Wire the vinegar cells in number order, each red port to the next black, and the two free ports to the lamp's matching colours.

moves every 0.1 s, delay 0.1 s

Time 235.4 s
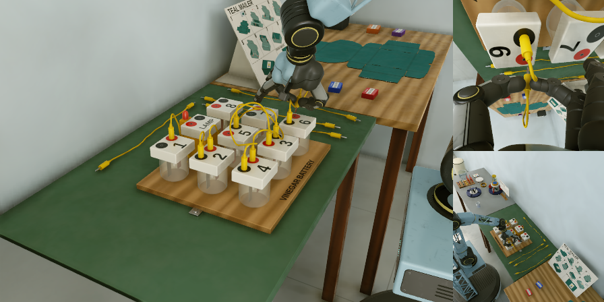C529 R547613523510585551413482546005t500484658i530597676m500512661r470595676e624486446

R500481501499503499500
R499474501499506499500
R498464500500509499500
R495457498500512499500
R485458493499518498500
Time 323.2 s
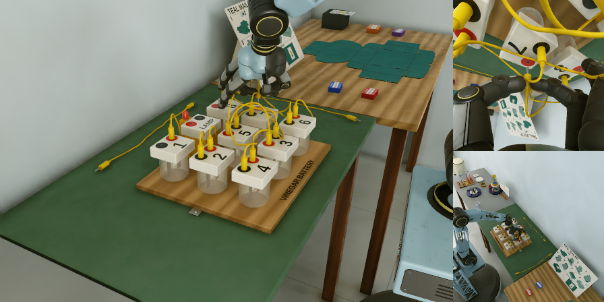C529 R522611530498585552400500498005t500484658i530594676m500512661r470595676e610487452

R501509501503500500500
R501508501
R500507500501500500500
R500505500
hold
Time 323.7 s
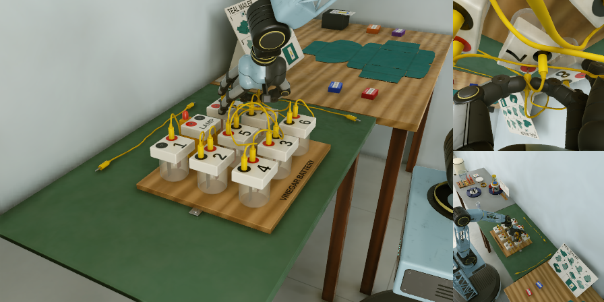C529 R522615530499583555400500498005t500484658i530594676m500512661r470595676e607487453

hold
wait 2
Rt500514492i500503499m500478486r500503499
Rt500520487m500470477
R500503500i500502500m500469477r500501500
R500506501i500499501
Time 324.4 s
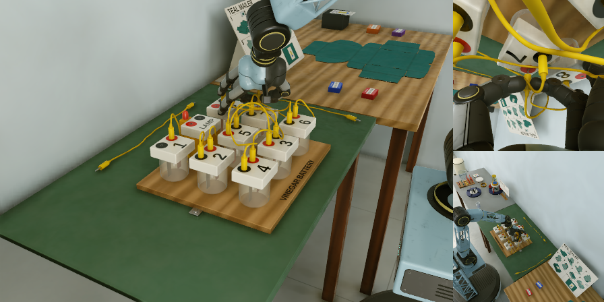C529 R522615530499583555400500498005t500484658i530597675m500512661r470597675e607487453

R500509501m500468476r500498501
R500510501t500520486
R500511501
R500512501
R501510501
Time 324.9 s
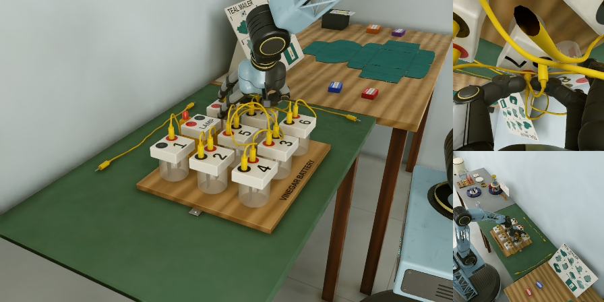C529 R522618530499583556400500498005t500484658i530596676m500512661r470596676e604488454

hold
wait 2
R500505502t500518488i500502499m500471479r500502499
R500504502t500509494i500513493m500484489r500514493
R500503502t500498499i500521487m500501497r500521487
R500502502t500494500i500526483m500508499r500525483
